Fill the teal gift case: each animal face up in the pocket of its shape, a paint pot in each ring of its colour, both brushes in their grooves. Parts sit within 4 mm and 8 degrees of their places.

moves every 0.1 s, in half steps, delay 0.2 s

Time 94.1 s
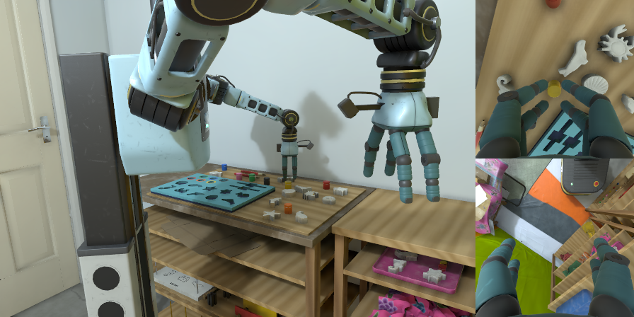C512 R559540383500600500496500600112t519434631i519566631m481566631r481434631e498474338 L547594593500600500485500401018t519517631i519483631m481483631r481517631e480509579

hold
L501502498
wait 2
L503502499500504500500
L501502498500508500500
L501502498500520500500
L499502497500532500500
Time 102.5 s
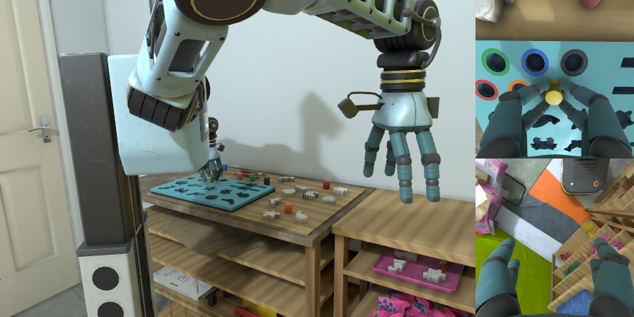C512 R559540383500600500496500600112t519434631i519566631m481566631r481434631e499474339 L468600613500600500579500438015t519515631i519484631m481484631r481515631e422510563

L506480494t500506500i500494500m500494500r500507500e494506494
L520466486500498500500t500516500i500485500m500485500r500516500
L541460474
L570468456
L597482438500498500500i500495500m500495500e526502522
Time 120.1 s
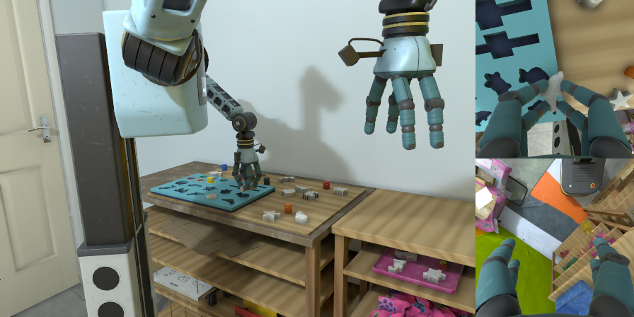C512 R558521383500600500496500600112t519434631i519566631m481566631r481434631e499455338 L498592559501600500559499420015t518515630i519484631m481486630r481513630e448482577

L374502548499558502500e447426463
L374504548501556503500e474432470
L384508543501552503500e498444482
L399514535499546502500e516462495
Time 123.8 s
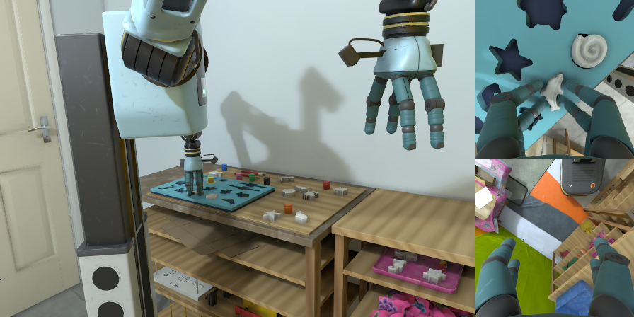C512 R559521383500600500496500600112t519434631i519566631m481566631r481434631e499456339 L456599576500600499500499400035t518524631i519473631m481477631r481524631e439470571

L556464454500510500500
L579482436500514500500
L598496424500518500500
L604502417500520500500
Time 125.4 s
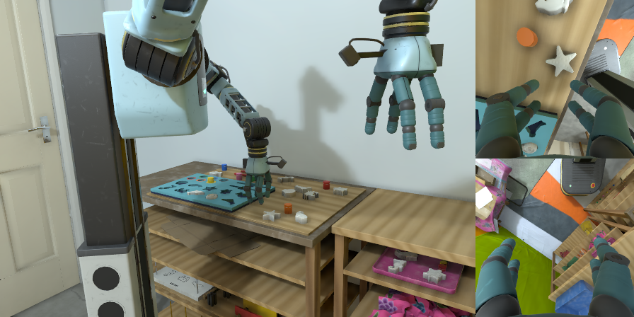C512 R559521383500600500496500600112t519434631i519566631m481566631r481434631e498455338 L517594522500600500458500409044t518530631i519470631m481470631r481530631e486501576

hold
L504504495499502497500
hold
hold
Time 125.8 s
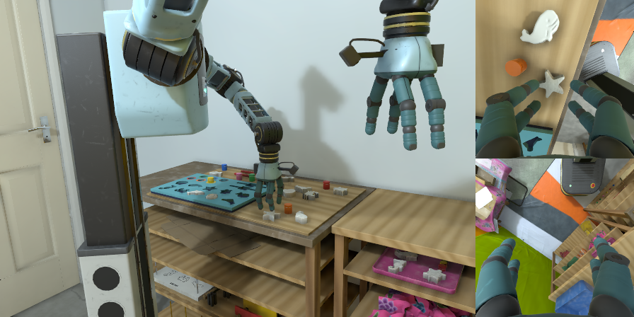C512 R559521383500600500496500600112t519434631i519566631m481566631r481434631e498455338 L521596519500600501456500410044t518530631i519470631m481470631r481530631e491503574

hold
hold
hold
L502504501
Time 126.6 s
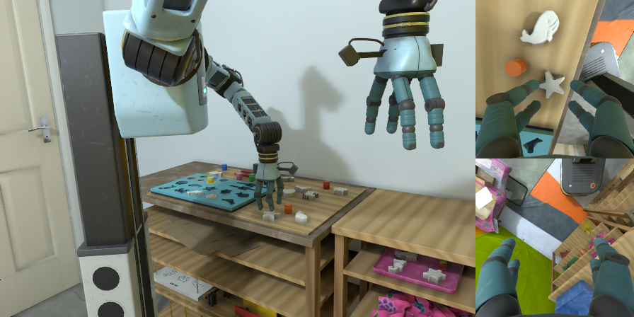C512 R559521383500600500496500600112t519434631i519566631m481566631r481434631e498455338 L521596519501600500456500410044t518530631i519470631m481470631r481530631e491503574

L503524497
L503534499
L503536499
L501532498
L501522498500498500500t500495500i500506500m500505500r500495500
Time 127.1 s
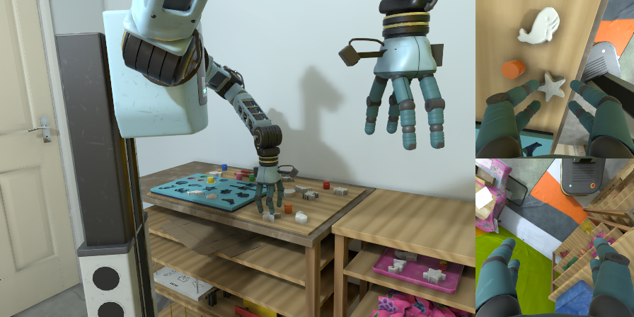C512 R559521383500600500496500600112t519434631i519566631m481566631r481434631e498455338 L521601519501600500456500410044t518530631i519470631m481470631r481530631e492505573

L503514497i500510500m500510500r500491500
L503508497i500505500m500504500r500496500
Lt500496500i500505500m500504500r500496500
L503504499t500496500i500499500m500499500r500501500
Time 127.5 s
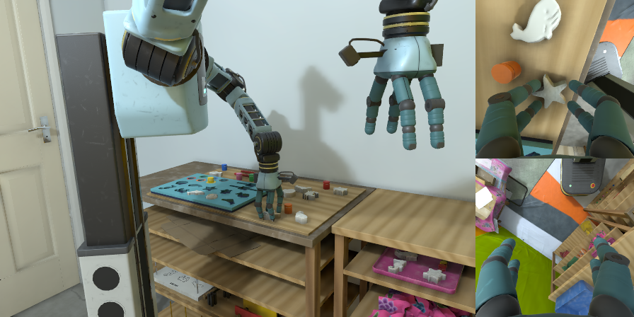C512 R559521383500600500496500600112t519434631i519566631m481566631r481434631e498455338 L521604519501600500456500410034t518526631i519476631m481476631r481525631e493506572

Lt500498499i500504499m500504499r500496499
Lt500495499i500511497m500511498r500490498
Lt500492497i500518494m500517495r500484495
L503502499t500491497m500517495
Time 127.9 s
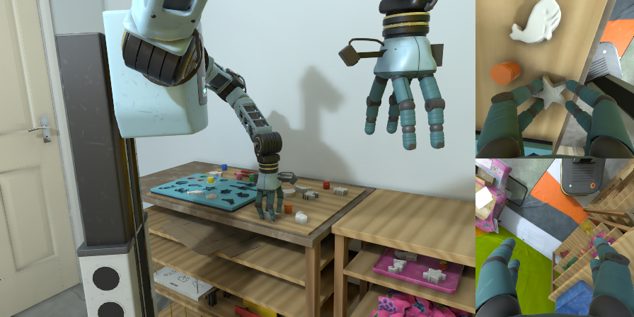C512 R559521383500600500496500600112t519434631i519566631m481566631r481434631e498455338 L521604519501600500456500410032t518524631i519476631m481476631r481524631e493506572

L501492498i500516495m500515495
L501476498
L496452505t500491498r500485496
L487438519499502502500
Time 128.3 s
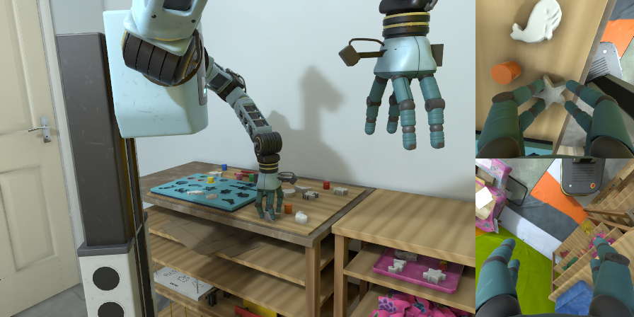C512 R559521383500600500496500600112t519434631i519566631m481566631r481434631e498455338 L520603519501600500456500410030t519524630i519478630m481478631r481523630e492505573

L467450546501504503500
L448472571502506501500
L433490591502508501500
L424498603500510500500
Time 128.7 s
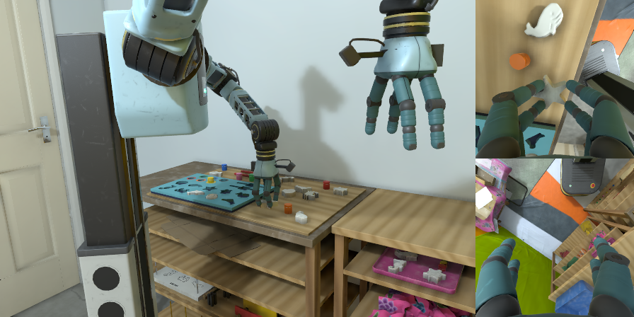C512 R559521383500600500496500600112t519434631i519566631m481566631r481434631e498455338 L515593526500600500454500411030t519524630i519478630m481478630r481524631e480498578

L421502608499510502500
L421502608501508503500e365432487
L421502608501508503500
L423502609502508501500
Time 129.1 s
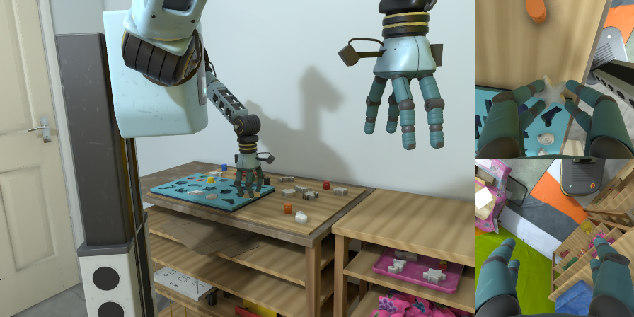C512 R558521383500600500496500600112t519434631i519566631m481566631r481434631e499455338 L502592544501600499450500414030t519524630i519478630m481478630r481524631e457487579

L420502610502510501500
L420502610502510501500
L420502610502510501500e457448472
L423502607502508501500e470460477
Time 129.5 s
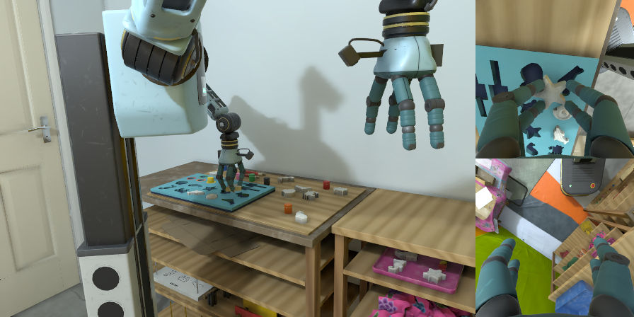C512 R558521383500600500496500600112t519434631i519566631m481566631r481434631e499455338 L486592564500600500445500417030t519524630i519478630m481478630r481524631e442476574

L428506598502508501500e482476485
L439512585502508501500e490490492
L457522557
L476532532
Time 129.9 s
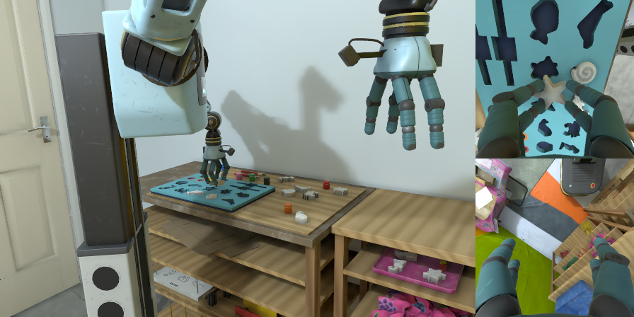C512 R558521383500600500496500600112t519434631i519566631m481566631r481434631e499455339 L472593584501600500441500420030t519524630i519478630m481478630r481524631e439470571

L492530510499502502500
L500520500
L502510494
hold
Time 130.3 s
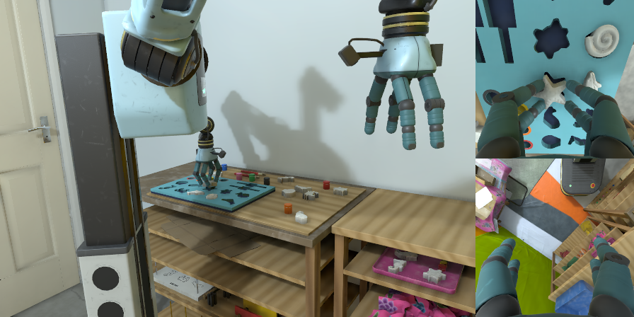C512 R559521383500600500496500600112t519434631i519566631m481566631r481434631e499456339 L467597590500600500439500421030t519524630i519478630m481478630r481524631e441473573

hold
hold
hold
hold
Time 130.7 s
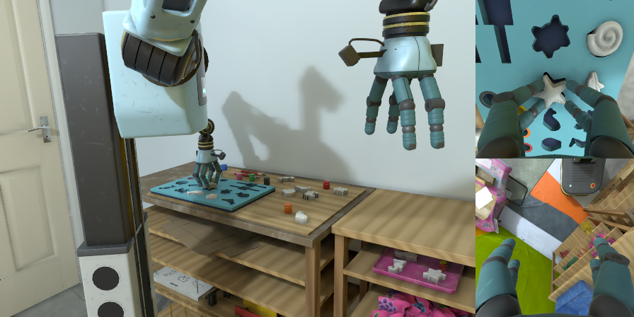C512 R559521383500600500496500600112t519434631i519566631m481566631r481434631e499456338 L467598590500600500439500421030t519524630i519478630m481478630r481524631e441473573

hold
L505500491
Lr500484495
hold
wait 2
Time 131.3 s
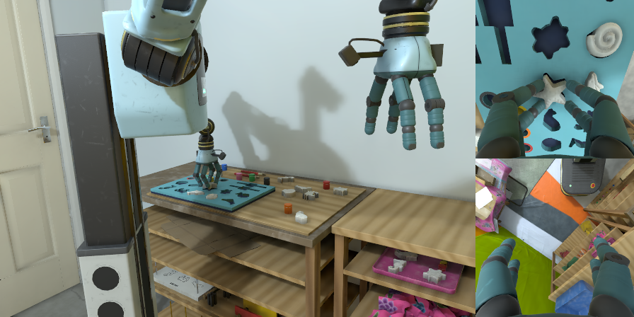C512 R559521383500600500496500600112t519434631i519566631m481566631r481434631e499456338 L467598590500600500439500421030t519524630i519478630m481478630r481523631e441473573

L504506495
L504512493
L504516493t500493499i500511497m500511497r500488497
L504516493t500498499i500504499m500504499r500496499
L502512494t500501500i500499500m500499500r500501500
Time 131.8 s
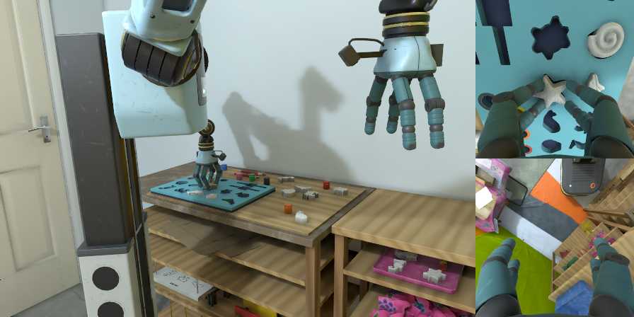C512 R559521383500600500496500600112t519434631i519566631m481566631r481434631e499456339 L467600590500600500439500421030t519524631i519478630m481478631r481524631e442475574

L503508492t500503500i500497500m500497500r500503500
Lt500503500i500497500m500497500r500503500
hold
Lt500501500m500498500
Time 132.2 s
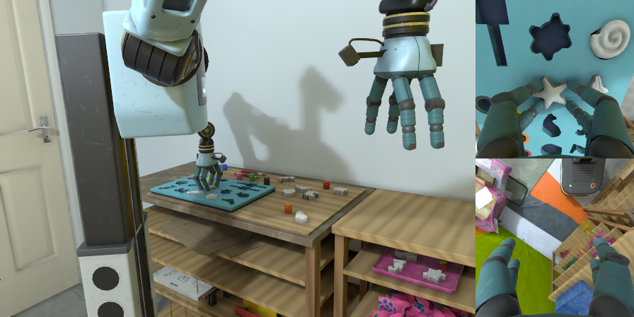C512 R559521383500600500496500600112t519434631i519566631m481566631r481434631e499456338 L467601590500600500439500421036t519527630i519475631m481475631r481527631e443475574

Li500499500r500501500
L504500495
L504490495
L506478494t500496500i500502500m500502500r500496500
L518464491t500498500i500505499m500504499r500495499
L539454490502500501500t500497500i500502500m500502500r500497500
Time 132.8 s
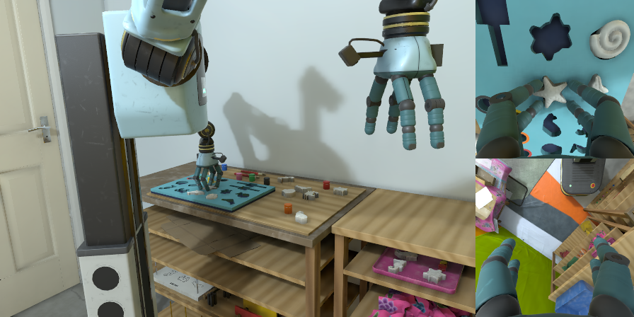C512 R559521383500600500496500600112t519434631i519566631m481566631r481434631e499456339 L467600590500600500439500421038t519528630i519474631m481474631r481528631e442474574

L572464487t500498500i500505499m500505499r500495499
L604482485500498500500t500499501i500500501m500500501r500500501e519520513
L629496483500496500500t500497499i500505499m500505499r500495499e535542522
L639500482t500501501i500499501m500499501r500501501
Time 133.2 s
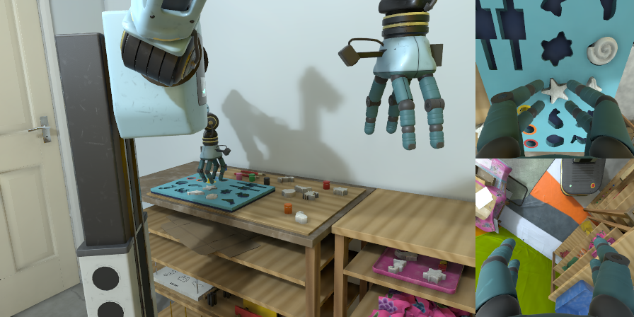C512 R558521383500600500496500600112t519434631i519566631m481566631r481434631e499455339 L476593589500600500439500421030t519524630i519477630m481477630r481523630e443473573

L642502481500496500500t500500501i500498501
L642502479t500501501i500497501
L642500479500496500500
L642500481m500499500r500501500
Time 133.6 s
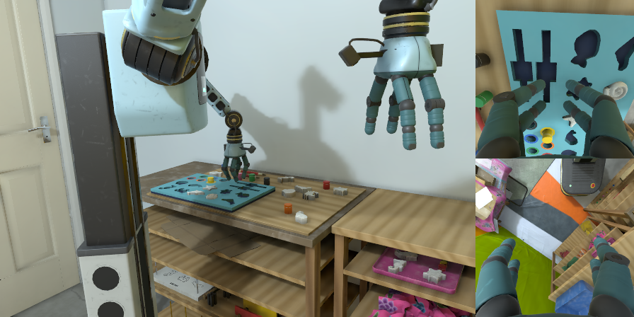C512 R559521383500600500496500600112t519434631i519566631m481566631r481434631e499455338 L504593587499600500441500419031t519524632i519477631m481477631r481523631e454482578

L639502482503496499500
L642502481
L642504481501496498500
L637508482
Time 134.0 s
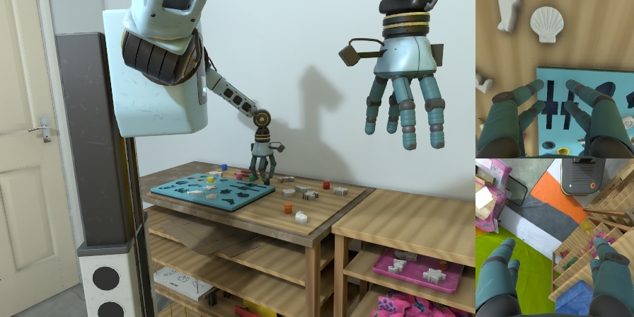C512 R559521383500600500496500600112t519434631i519566631m481566631r481434631e499455338 L527592585499600500443500418031t519524631i519476631m481477631r481524631e471492580

L624514483501496498500
L604518487
L571518490503498499500
L539514497
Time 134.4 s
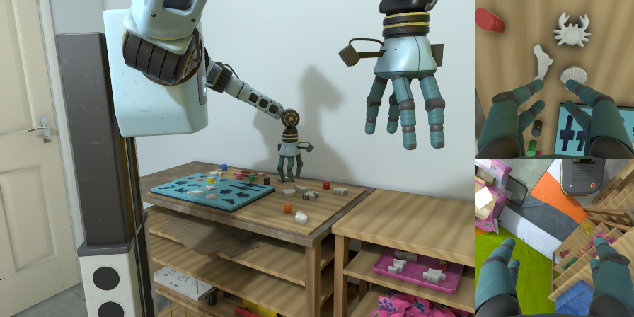C512 R559521383500600500496500600112t519434631i519566631m481566631r481434631e498455338 L551594582499600499445499417031t519524631i519476631m481476631r481524631e489501575

L515508499
hold
hold
hold
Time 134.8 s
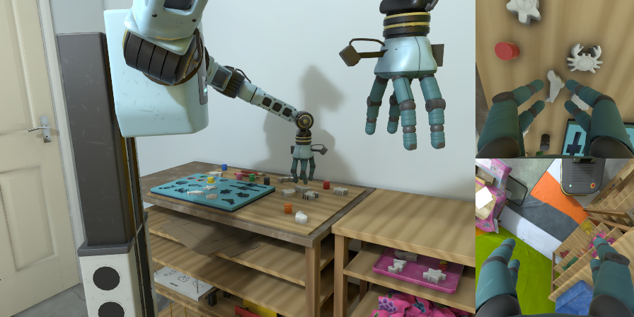C512 R559521383500600500496500600112t519434631i519566631m481566631r481434631e498455338 L558596581500600500445500416031t519524631i519476631m481476631r481524631e494504573

L503504499
hold
hold
hold
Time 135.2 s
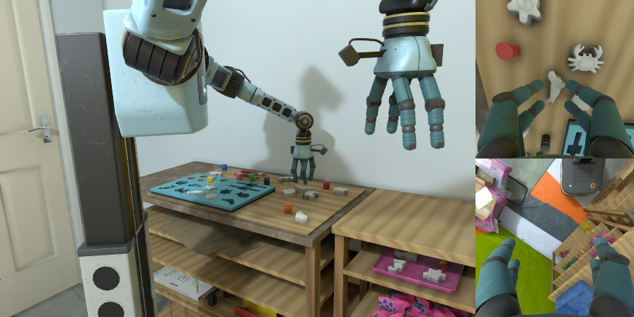C512 R559521383500600500496500600112t519434631i519566631m481566631r481434631e498455338 L558596581500600500445500416031t519524631i519476631m481476631r481524631e494504573

hold
L501502498
L500502500
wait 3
L503514499
L503524499
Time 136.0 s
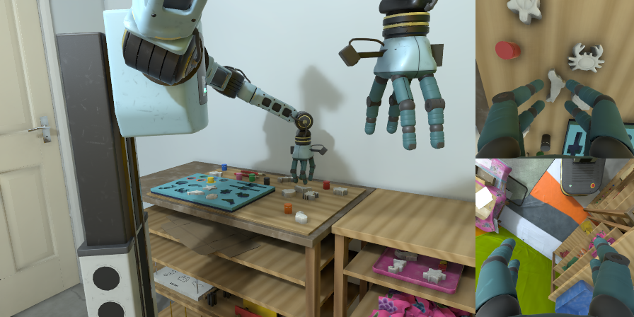C512 R559521383500600500496500600112t519434631i519566631m481566631r481434631e498455338 L558596582500600500445500416031t519524631i519476631m481476631r481524631e493504573

L503534497
L501536496
L501530498
L503522499t500493500i500506500m500506500r500494500
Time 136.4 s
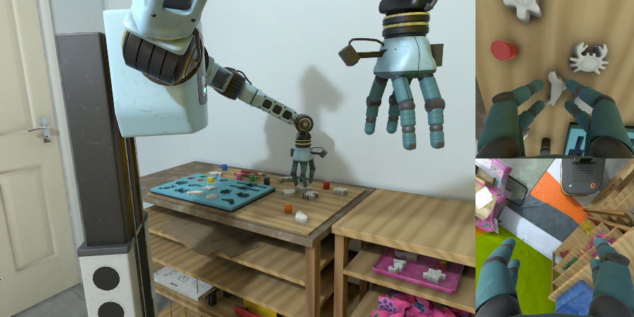C512 R559521383500600500496500600112t519434631i519566631m481566631r481434631e498455338 L558600582500600500445500416031t519524631i519476631m481476631r481524631e495506571

L503514497t500494500i500505500m500505500r500495500e499498502
L501510496t500495498i500507498m500507498r500493498e499494504
Lt500495500i500504500m500504500r500496500
Lt500495500i500505500m500504500r500495500
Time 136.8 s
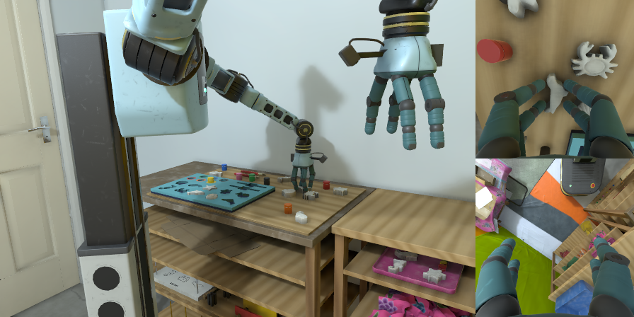C512 R559521383500600500496500600112t519434631i519566631m481566631r481434631e498456338 L558604582500600500445500417022t519519631i519480631m481480631r481520631e497507571

L503502499t500497501r500497501
Lt500502500i500498500m500501500r500496500
Lt500496498i500505498m500504498r500496498
L503500499t500491497i500511496m500510497r500490496
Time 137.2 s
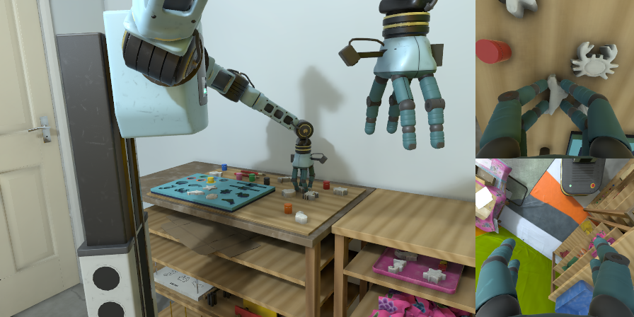C512 R559521383500600500496500600112t519434631i519566631m481566631r481434631e498456338 L558604582500600500445500416018t519517632i519482631m481483631r481516631e497507570

L501490498t500491497i500513496m500511496r500490496
L501476498
L495452496500494500500
L488438492500484500500r500490496
L471448486500466500500m500511496r500489496
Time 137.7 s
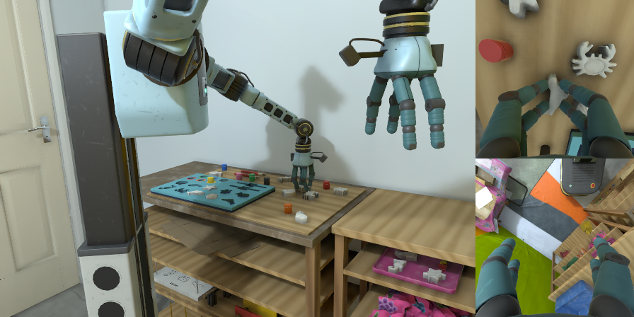C512 R559521383500600500496500600112t519434631i519566631m481566631r481434631e498456338 L558599582500600500446500416014t519514631i519484631m481485630r481515631e495504572

L457470479499448502500t499492497i500513495m500512495r500488495
L443490474499432502500t499491496i500515494m500514494r500486494
L436498472499422502500t499490496
L432502470499418502500m500514494
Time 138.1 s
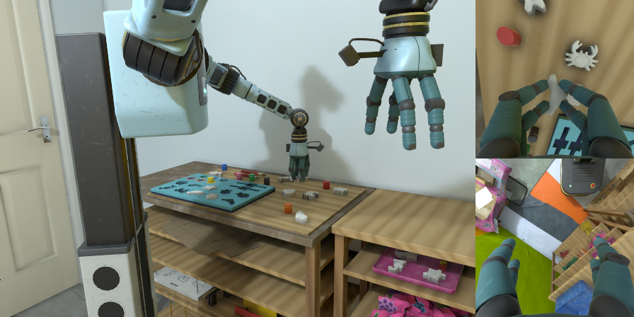C512 R558521383500600500496500600112t519434631i519566631m481566631r481434631e498456338 L550592579500600501472501404013t519514630i519484631m481485630r481515630e486499576

L432502470497418501500i500516493r500486494
L432502470497418501500
L432502470499418502500
L432502470499418502500
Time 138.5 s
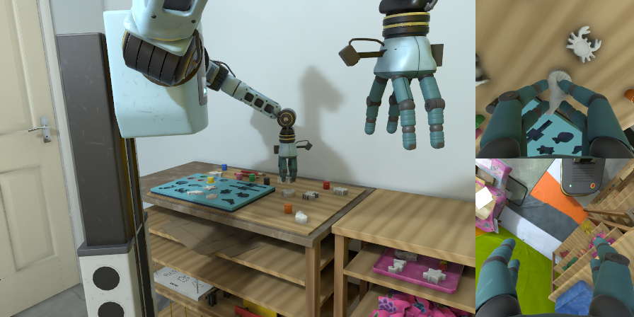C512 R559521383500600500496500600112t519434631i519566631m481566631r481434631e498456338 L537592574500600500524500403013t519514630i519485631m481485630r481514630e476495579

L433502468499418502500
L432502470499418502500
L433504468499418502500
L432504470500418500500
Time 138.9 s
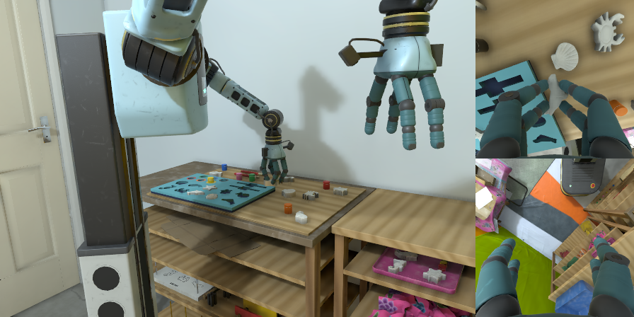C512 R559521383500600500496500600112t519434631i519566631m481566631r481434631e498456338 L524592568500600500569500428013t519514630i519485631m481485630r481514630e468491580

L433502468500418500500
L431502468499418502500e444474496
L433502468497418501500e448472493
L433502468497418501500e444472491
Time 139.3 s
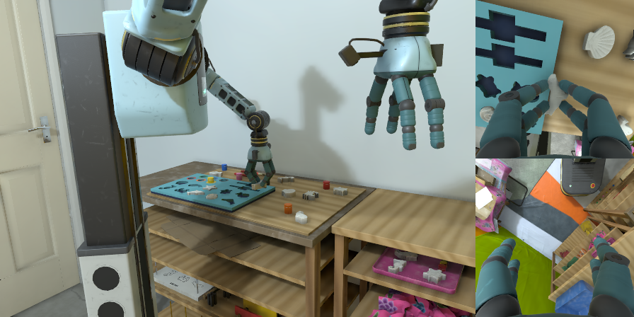C512 R559521383500600500496500600112t519434631i519566631m481566631r481434631e499456338 L513592564500600500594500466013t519514630i519485631m481485630r481514630e460486580

L432502470499418502500
L432504470499418502500
L433504468499418502500
L438508470499424502500
